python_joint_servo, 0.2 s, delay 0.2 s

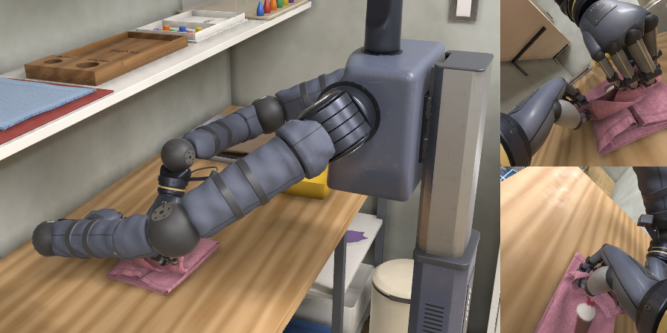R joints 67 -13 -86 68 69 -65 -9, 421 232 59, -1 -20 -98, 4 98 -20, 10, tips 14 34 124, 22 55 127, 4 61 126, -14 59 123, -31 63 111. L joints 52 42 -61 51 139 -82 -104, 555 229 59, -2 -55 -83, 3 83 -55, 11, tips 15 -34 124, 20 -57 126, 4 -61 126, -13 -61 123, -31 -62 111. Torso joints 722. Base. Camera -294 1288 798, 41 -83 -39, -90 -44 -2
right.servo_j([1.164, -0.219, -1.492, 1.195, 1.207, -1.139, -0.150])
right.gripper.move(0.010)
right.move_thumb(0.014, 0.034, 0.124)
right.move_index(0.022, 0.055, 0.127)
right.move_middle(0.004, 0.061, 0.126)
right.move_ring(-0.014, 0.059, 0.123)
right.move_little(-0.031, 0.063, 0.111)
left.servo_j([0.913, 0.730, -1.063, 0.894, 2.432, -1.431, -1.810])
left.gripper.move(0.011)
left.move_thumb(0.015, -0.034, 0.124)
left.move_index(0.020, -0.057, 0.126)
left.move_middle(0.004, -0.061, 0.126)
left.move_ring(-0.013, -0.061, 0.123)
left.move_little(-0.031, -0.062, 0.111)
torso.move(0.722)
base.move(0.000, 0.000, 0.000)

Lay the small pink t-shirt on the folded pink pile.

right.servo_j([1.139, -0.177, -1.475, 1.246, 1.190, -1.079, -0.155])
right.gripper.move(0.053)
right.move_thumb(0.015, 0.013, 0.124)
right.move_index(0.021, 0.080, 0.125)
right.move_middle(0.004, 0.081, 0.125)
right.move_ring(-0.013, 0.080, 0.122)
right.move_little(-0.028, 0.082, 0.109)
left.servo_j([0.956, 0.782, -1.114, 1.032, 2.313, -1.334, -1.692])
left.gripper.move(0.053)
left.move_thumb(0.015, -0.013, 0.124)
left.move_index(0.021, -0.081, 0.125)
left.move_middle(0.004, -0.081, 0.126)
left.move_ring(-0.013, -0.080, 0.122)
left.move_little(-0.027, -0.082, 0.109)
